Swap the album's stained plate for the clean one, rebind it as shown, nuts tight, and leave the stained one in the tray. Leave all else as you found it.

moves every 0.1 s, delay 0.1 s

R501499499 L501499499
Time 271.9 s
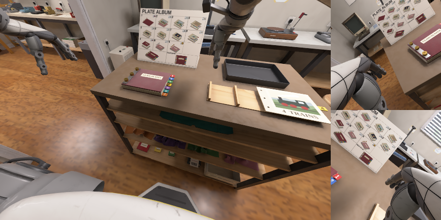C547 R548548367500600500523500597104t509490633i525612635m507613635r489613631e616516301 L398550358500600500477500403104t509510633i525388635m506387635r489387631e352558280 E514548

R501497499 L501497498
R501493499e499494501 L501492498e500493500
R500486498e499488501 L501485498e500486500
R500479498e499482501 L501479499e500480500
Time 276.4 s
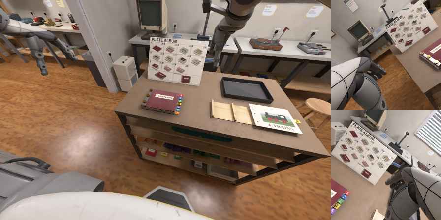C547 R548548367500600500523500597104t509490633i525612635m507613635r489613631e616517301 L398550357500600500477500403104t509510633i525388635m506387635r489387631e352558280 E514548

E459483
E443476
E448478
hold
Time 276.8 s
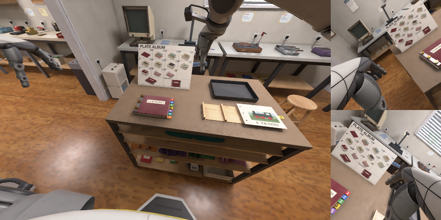C544 R531549372500600500511500599104t509490633i525612635m507613635r489613631e607517314 L384551343500600500489500401104t509510633i525388635m506387635r489387631e348558261 E507545

hold
hold
hold
hold
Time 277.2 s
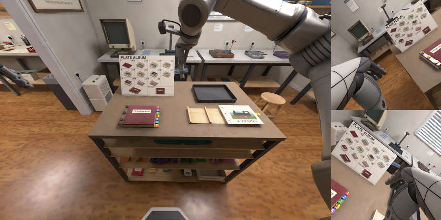C542 R515550374500600500499500600104t509490633i525612635m507613635r489613631e597518326 L372552328500600500501500400104t509510633i525388635m506387635r489387631e346559242 E500542

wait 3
Lr500509501
Lr499540495
Li501500500r500566467
Lr500557446
Lr502529451
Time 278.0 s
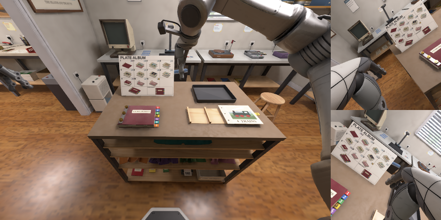C542 R514550374500600500499500600104t509490633i525612635m507613635r489613631e597518326 L372552328500600500501500400104t509510633i525388635m506387635r487428625e346559242 E500542

Lr501506473
hold
Lr500500494
Rt500503501i500503499m500501500 Lr500499496
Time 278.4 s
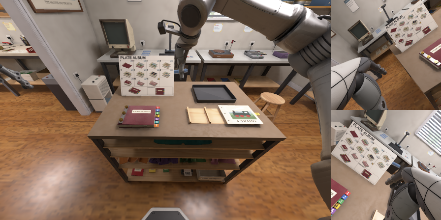C542 R514550374500600500499500600104t509490633i525612635m507613635r489613631e597518326 L372552328500600500501500400104t509510633i526388635m506387635r489457575e346559242 E500542

Rt503523505i501514494m500509499r500504499
Rt510562501i503530483m499524495r498515495
Rt517593482i503536475m499540485r495528487
Rt517587469i503530474m498537482r493535479
